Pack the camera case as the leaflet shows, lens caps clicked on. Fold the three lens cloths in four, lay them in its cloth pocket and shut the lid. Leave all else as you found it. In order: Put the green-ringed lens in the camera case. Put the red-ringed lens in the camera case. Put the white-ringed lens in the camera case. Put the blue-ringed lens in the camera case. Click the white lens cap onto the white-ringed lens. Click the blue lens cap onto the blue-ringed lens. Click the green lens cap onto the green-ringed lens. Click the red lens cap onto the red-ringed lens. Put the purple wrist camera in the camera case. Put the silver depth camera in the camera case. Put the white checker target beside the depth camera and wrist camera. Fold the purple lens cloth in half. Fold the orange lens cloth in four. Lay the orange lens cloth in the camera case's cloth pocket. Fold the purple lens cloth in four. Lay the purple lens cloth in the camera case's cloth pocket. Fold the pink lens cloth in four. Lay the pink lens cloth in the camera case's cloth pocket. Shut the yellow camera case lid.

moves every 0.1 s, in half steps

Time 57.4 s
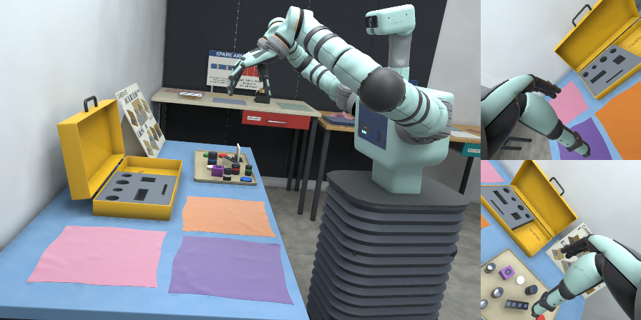C516 R514528620500600500401500483081t513490603i518589604m503590605e575512682 L513528505500600500599500517081t513510603i518411604m503410605e580513455

R502496500 L504498500
R502496500 E504510
L502496498 E514535
E526568
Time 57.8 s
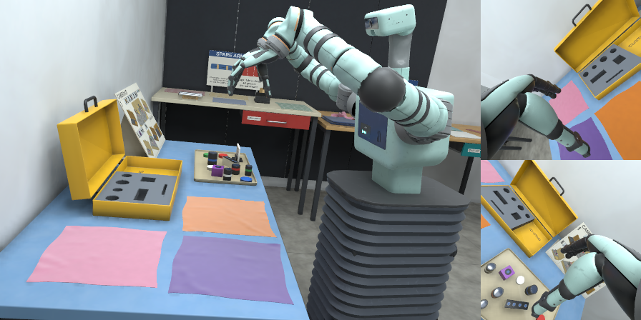C516 R514528620500600500401500483081t513490603i518589604m503590605e575512682 L513528505500600500599500517081t513510603i518411604m503410605e580513455

E537595
E542606
E539598
E528571
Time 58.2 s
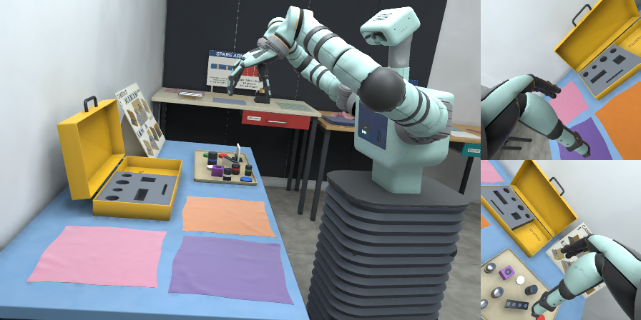C516 R514528620500600500401500483081t513490603i518589604m503590605e575512682 L513528505500600500599500517081t513510603i518411604m503410605e580513455

hold
hold
hold
hold
hold
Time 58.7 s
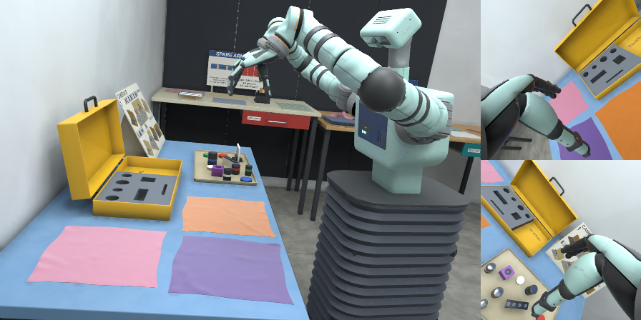C516 R514528620500600500401500483081t513490603i518589604m503590605e575512682 L513528505500600500599500517081t513510603i518411604m503410605e580513455

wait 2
R504498499
R505500495496500499500
R508502487493498495500
R514506478487498492500
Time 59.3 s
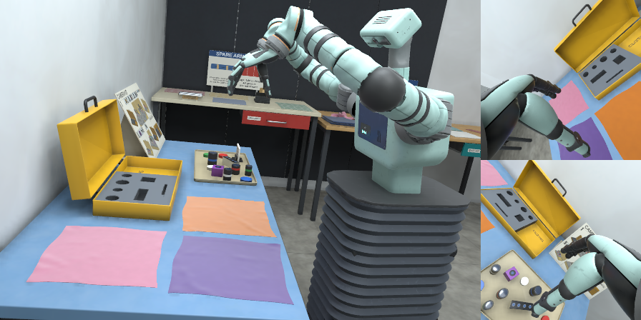C516 R515529618503600496402502482081t513490603i518589604m503590605e574512682 L513528505500600500599500517081t513510603i518411604m503410605e580513455

R520510471480498488500e500502500
R525512464473498483500e504502503
R530510457468498478500e502504502
R536508450460500472500e502506502
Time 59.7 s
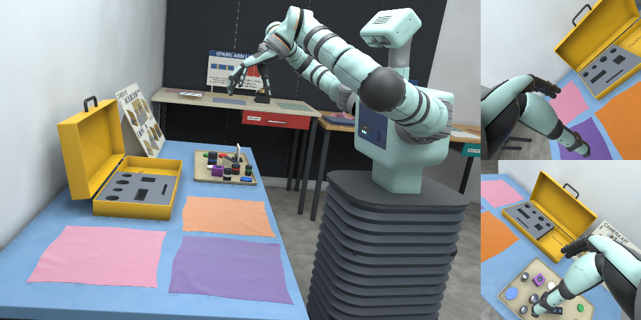C516 R521531608517595474403512479081t513490603i518589604m503590605e575513683 L513528505500600500599500517081t513510603i518411604m503410605e580513455

R541502443454502465500e501510504
R546494439448506460500e500510502
R546482439442510453500e505508505
R544468439437514444500e503510505 L504498501
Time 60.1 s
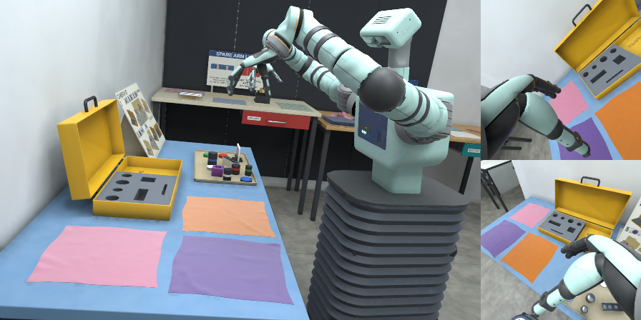C516 R531529593542567438409534476081t513490603i518589604m503590605e577514684 L513528505500600500599500517081t513510603i518411604m503410605e580513455

R539454442434520437500e505508505
R528442450432526428500e507512507
R511434461432530418500e507512507
R491428474431536410500e507512507
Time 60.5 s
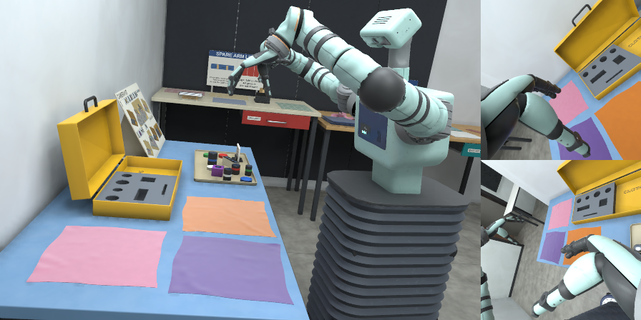C516 R535514582544500410433566467081t513490603i518589604m503590605e578516685 L513528505500600500599500517081t513510603i518411604m503410605e580513455

R467430490430540404500e507510505
R446442506434542396500e507508505
R427462523435544390500e507508505
R414486537438548387500
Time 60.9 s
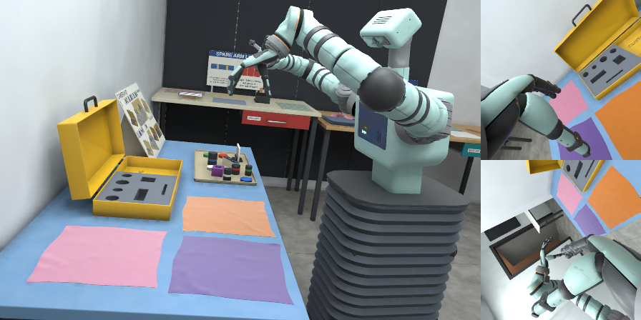C516 R520501586487440421479579443081t513490603i518589604m503590605e581517687 L513528505500600500599500517081t513510603i518411604m503410605e580513455

R407516550443548382500
R410546559445548380500
R421576563447550380500
R441600564453550381500
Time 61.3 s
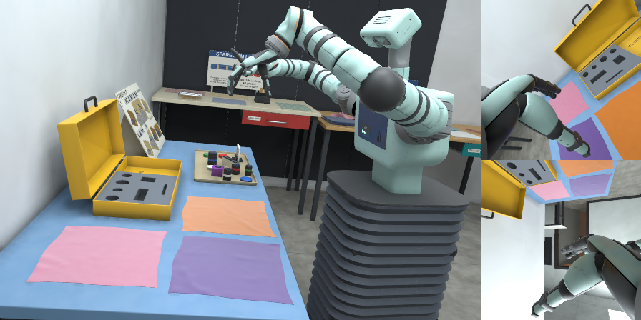C516 R500512598421455459512554417081t513490603i518589604m503590605e583519688 L513528505500600500599500517081t513510603i518411604m503410605e580513455

R464618562456550384500e508502503
R487626557458550386500e503514505
R510630545458546388500e498514502
R528624534459546393500e496512501
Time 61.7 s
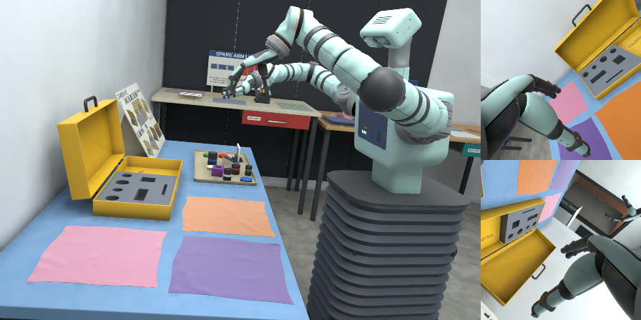C516 R496546613408539499503505400081t513490603i518589604m503590605e585520689 L513528505500600500599500517081t513510603i518411604m503410605e580513455

R544614524466544398500e492518501
R556596516470540407500e494516501
R563580510475536416500e496512501
R566564506481530425500e496514501
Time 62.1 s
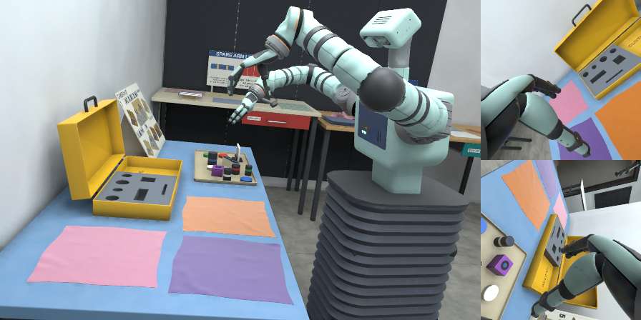C516 R510569617455589505471491405081t513490603i518589604m503590605e585522690 L513528505500600500599500517081t513510603i518411604m503410605e580513455

R563546501486526434500
R555534498488522445500
R545524496492516456500
R535514498494512466500
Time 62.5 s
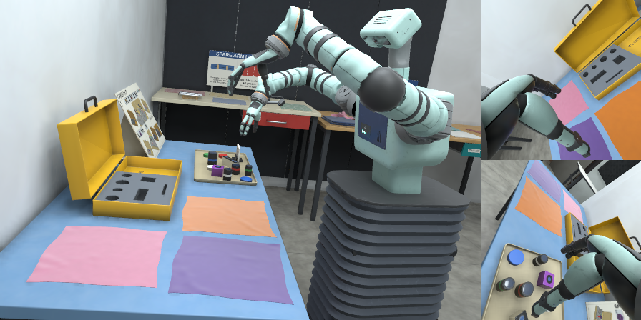C516 R522577617493600501455498411081t513490603i518589604m503590605e584523690 L513528505500600500599500517081t513510603i518411604m503410605e580513455

R523506498496508479500
R513502498498504489500
hold
hold
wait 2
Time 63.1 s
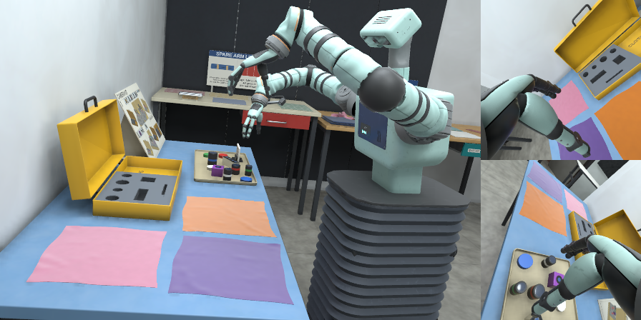C516 R525578616500600500452500412081t513490603i518589604m503590605e584523690 L513528505500600500599500517081t513510603i518411604m503410605e580513455

R504496499
R504494499
hold
hold
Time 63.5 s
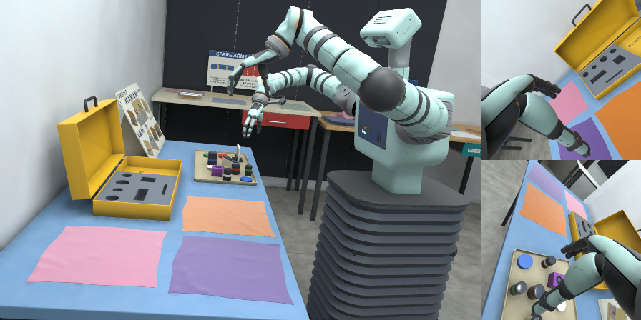C516 R525578616500600500452500412081t513490603i518589604m503590605e584523690 L513528505500600500599500517081t513510603i518411604m503410605e580513455

R502500498t500501501i500499501m500498500
R502506498500498500500t500507501i500493501m500493500
R502514500t500511501i500488501m500488500
R502520500500498500500t500514501i500490500m500488500
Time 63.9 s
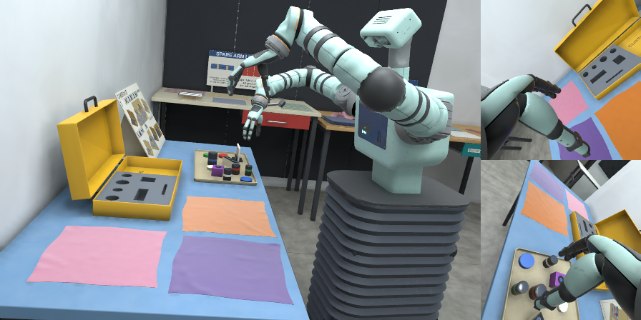C516 R525581616501600500453500412068t513498605i518578607m503580605e584524690 L513528505500600500599500517081t513510603i518411604m503410605e580513455

R502526500500496502500t500512500i500494499m500488500
R502530498500496502500t500511500i500493499m500489500
R502532498502496500500t500505500i500497500m500495500e490530500
R502532500502496500500t500504500i500496500m500496500e492530499
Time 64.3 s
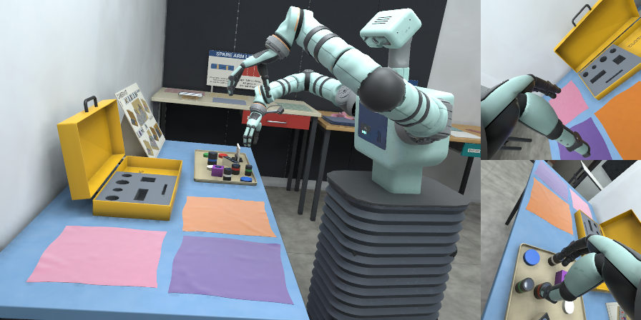C516 R525587616500600500455500410049t513509605i518572606m504570605e583529690 L513528505500600500599500517081t513510603i518411604m503410605e580513455

R502530498500496500500t500501500i501500500m500499500e492530499
R504530499500494500500t500509499i500494499m500497499e491526496
R504534501t500501500i500499500m500499500
R502530500500496502500t500504500i500497500m500498500
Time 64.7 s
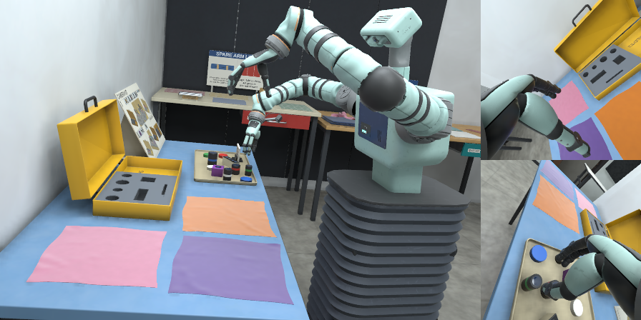C516 R525595617500600500459500409041t513514604i518568605m504567605e582534690 L513528505500600500599500517081t513510603i518411604m503410605e580513455

R502526498t500497500i500499500m500500501
R502520498502498500500t500497500i500499500
R502514498502498500500m500501500
R502510498500498500500
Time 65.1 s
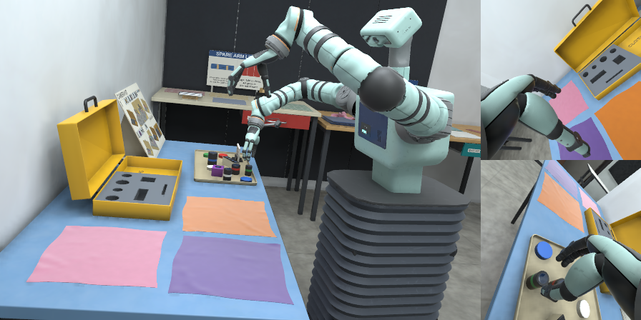C516 R525601616500600500461500408043t513511604i518568605m504567605e581537689 L513528505500600500599500517081t513510603i518411604m503410605e580513455

R502504498
hold
hold
R502502500
R502510500
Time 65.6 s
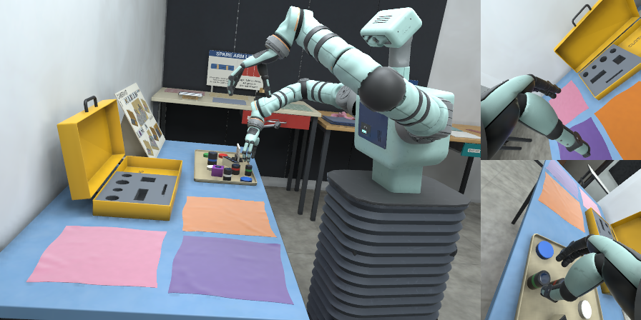C516 R525602616500600500461500408044t513511604i518568605m504568605e581538689 L513528505500600500599500517081t513510603i518411604m503410605e580513455

R502516498
R502522498500500502500
R502524500
R502524500
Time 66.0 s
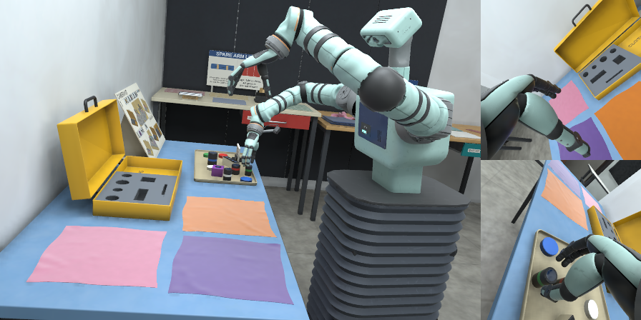C516 R525607616500600500461500408044t513511604i518568605m504568605e580542689 L513528505500600500599500517081t513510603i518411604m503410605e580513455

R502518498
R502512498
hold
hold
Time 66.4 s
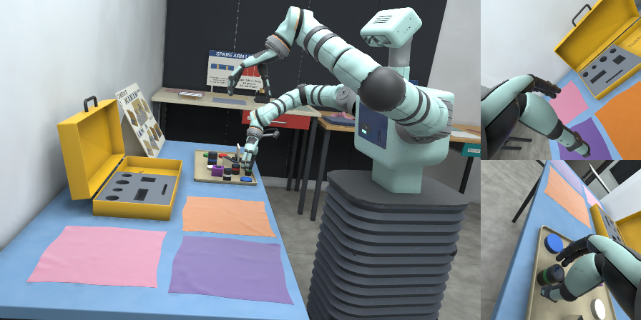C516 R525611616500600500461500408044t513511604i518568605m504568605e580544689 L513528505500600500599500517081t513510603i518411604m503410605e580513455

hold
Rt500505500i500495500m500495500
hold
Rt500505500i500495500m500495500
Rt500504500i500495500m500495500
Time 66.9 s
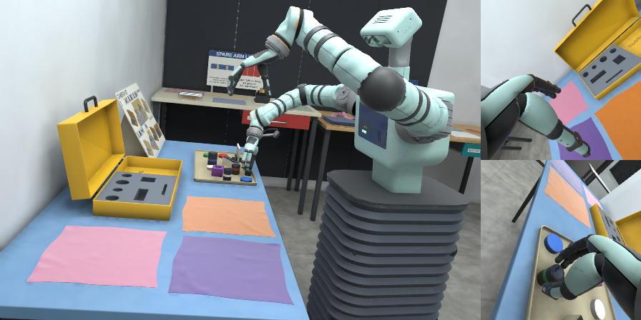C516 R525611616499600500461500408035t513515604i518563605m504563605e580544689 L513528505500600500599500517081t513510603i518411604m503410605e580513455

Rt500504500i500495500m500495500
Rt500504500i500495500m500495500
Rt500504500i500495500m500495500
Rt500504500i500495500m500495500
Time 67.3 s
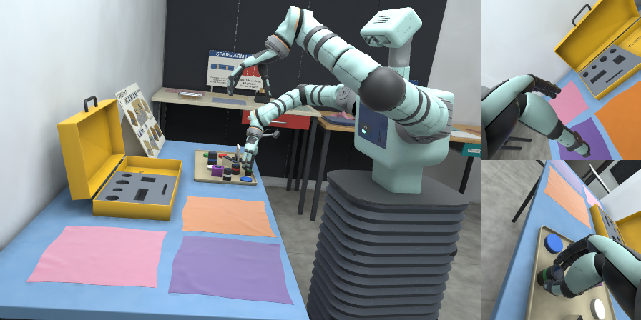C516 R525611616499600500461500408024t513520605i518557605m504557605e580544689 L513528505500600500599500517081t513510603i518411604m503410605e580513455

Rt500505500i500494500m500495500
Rt500499500i500499500m500495500
R502498500t500505499i500496499m500499499
Rt501513496i499492497m500497498
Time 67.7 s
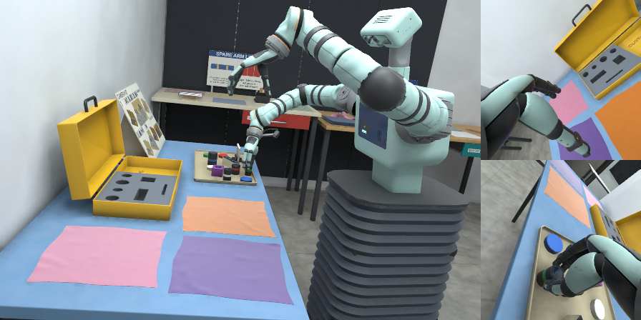C516 R525611616499600500461500408022t513520605i518554606m504553606e580544689 L513528505500600500599500517081t513510603i518411604m503410605e580513455

Rt501520494i499488496m500496498
Rm500495498
Rt501518495i500488496m500494498
Rt502518495i500487496
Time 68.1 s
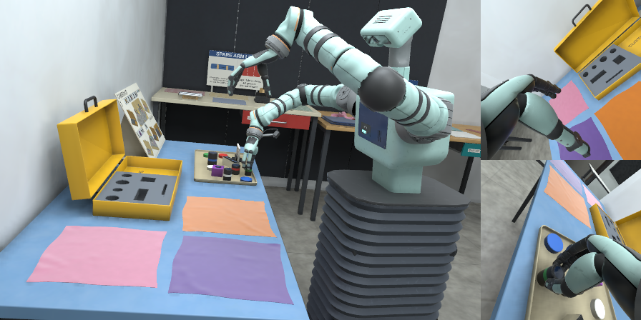C516 R525611617499600500461500408019t513522604i518554605m503553605e580544689 L513528505500600500599500517081t513510603i518411604m503410605e580513455

hold
Rt502519494
Rt502520494
R502492498i498486495
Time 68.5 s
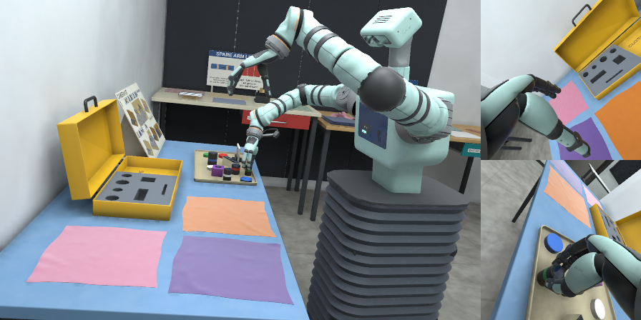C516 R525611617499600500461500408018t513522604i519554606m503553605e580544689 L513528505500600500599500517081t513510603i518411604m503410605e580513455

R502482498
R502470498
R502458498
R500448498
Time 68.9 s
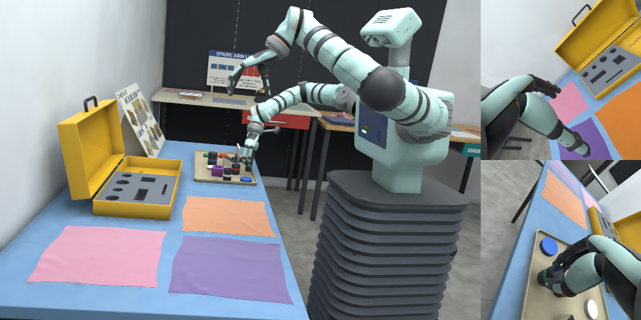C516 R525606616499600500461500408018t513522604i518554605m503553605e581540689 L513528505500600500599500517081t513510603i518411604m503410605e580513455

R497444495500500498500
R491448492500508498500
R484456489500520500500
R478466486500526500500
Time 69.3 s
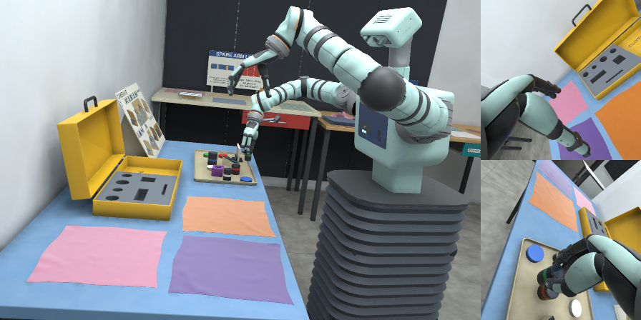C516 R522594615500600500454500411018t513522604i518554605m503553605e580535689 L513528505500600500599500517081t513510603i518411604m503410605e580513455

R472474485500528500500
R471478482500530500500
R471478482500530502500
R471478482500530502500
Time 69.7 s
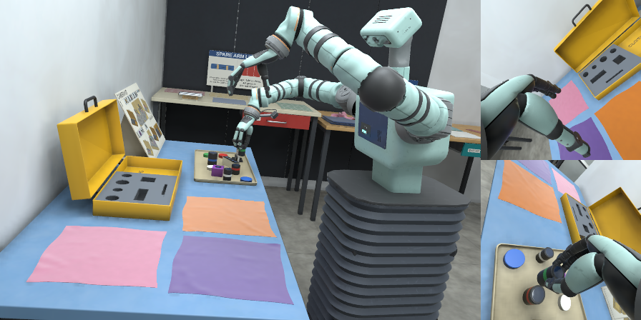C516 R515590612500600500436500423018t513522604i518554605m503553605e575536686 L513528505500600500599500517081t513510603i518411604m503410605e580513455

R471478480500530500500
R471478482500530500500
R473480483500530502500
R475480483500528502500
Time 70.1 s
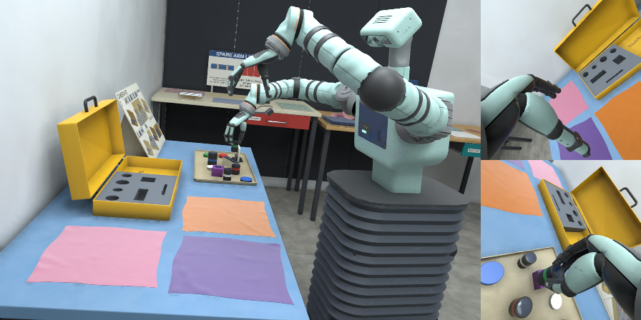C516 R509586608501600500421501438018t513522604i518554605m503553605e569537682 L513528505500600500599500517081t513510603i518411604m503410605e580513455

R478482486500524502500
R484484489500518500500
R489488492500512500500
R495492495500508502500
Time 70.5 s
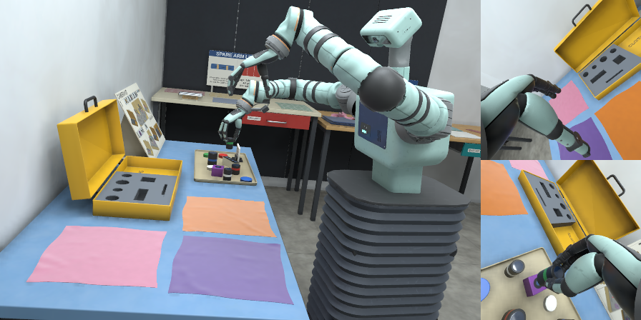C516 R504583605501600500412500453018t513522604i518554605m503553605e565538679 L513528505500600500599500517081t513510603i518411604m503410605e580513455

R498494498
hold
hold
hold
B504505500
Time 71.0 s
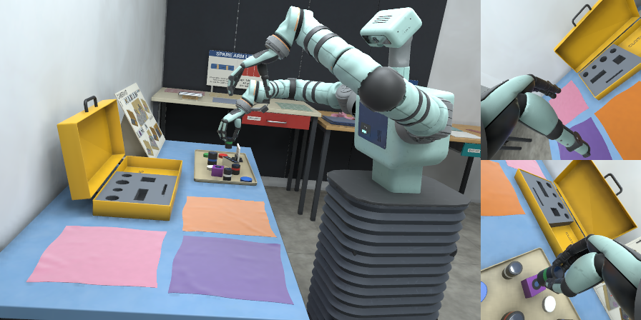C516 R503583605500600500411500454018t513522604i518554605m503553605e564538679 L513528505500600500599500517081t513510603i518411604m503410605e580513455

B511513500
B519521500
B527529500
R498498489502500498500 B533536499
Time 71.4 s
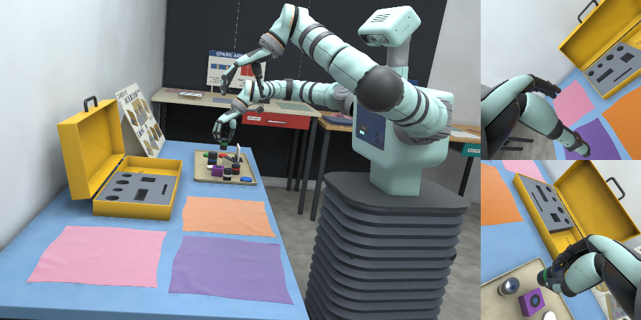C516 R497582596500600499411499454018t513522604i518554605m503553605e557538668 L508527495500600500599500517081t513510603i518411604m503410605e573513444

B537541499
B540544500
B542546500
B542547500
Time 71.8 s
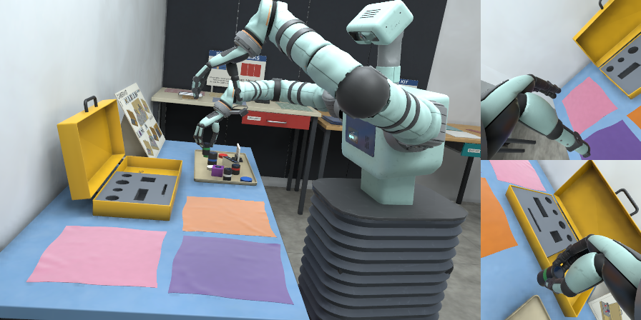C516 R483583573500600500411500454018t513522604i518554605m503553605e544538646 L493528473500600500599500517081t513510603i518411604m503410605e559513423

B541545500
B538542499
B533537499
B527530500
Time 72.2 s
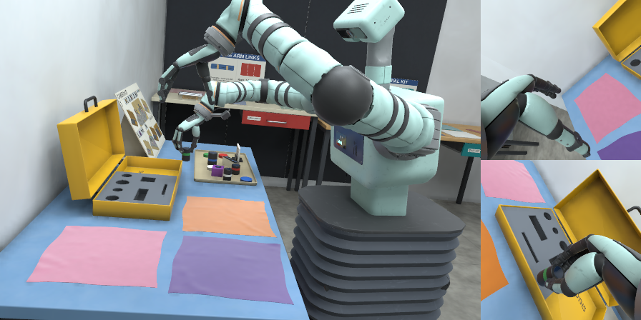C516 R469583551501600501411501455018t513522604i518554605m503553605e531538625 L479528451500600500599499517081t513510603i518411604m503410605e546513401

B521523500
B513515500
hold
hold
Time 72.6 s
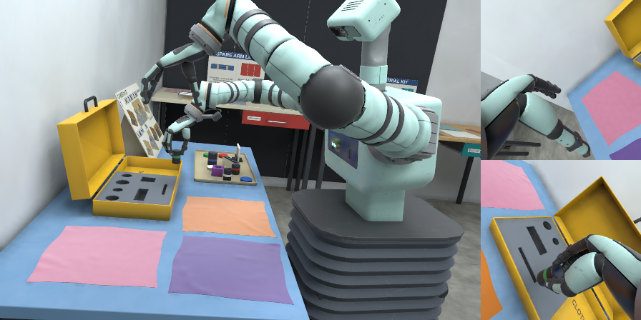C516 R464583543500600501411501455018t513522604i518554605m503553605e526538618 L474528443500600500599500517081t513510603i518411604m503410605e541513393

hold
hold
hold
hold
